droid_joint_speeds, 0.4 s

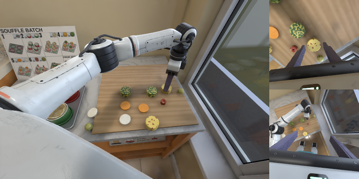R joints 155 11 -90 64 129 -115 63, 347 -51 536, 34 0 -94, 0 -100 0, 128. L joints 85 4 -79 51 -100 95 -42, 581 39 61, 0 0 -100, 100 2 0, 71. Torso joints 317. Head 25 48. Camera 141 33 464, 61 28 -74, 42 -91 0

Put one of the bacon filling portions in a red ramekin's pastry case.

[0.00, 0.00, 0.00, 0.00, 0.00, 0.00, 0.00, 0.00, -0.04, 0.00, -0.02, 0.00, -0.02, -0.04, 0.01, 0.49, 0.000, 0.00, 0.00]
